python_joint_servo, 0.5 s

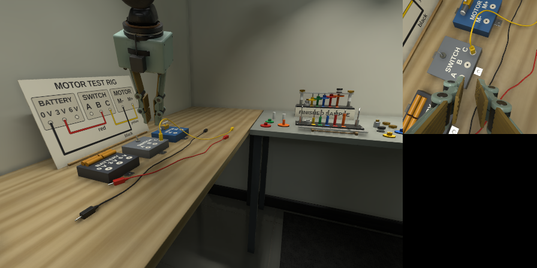R joints 17 52 94 -47 21 103, 915 -365 152, 24 -35 -91, -96 -25 -16, 22. Torso joints 222. Camera 534 167 283, 36 -89 -29, -93 -37 -2
arm.servo_j([0.298, 0.899, 1.636, -0.821, 0.368, 1.793])
arm.gripper.move(0.022)
torso.move(0.222)

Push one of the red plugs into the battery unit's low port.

arm.servo_j([0.287, 0.903, 1.579, -0.239, 0.489, 1.570])
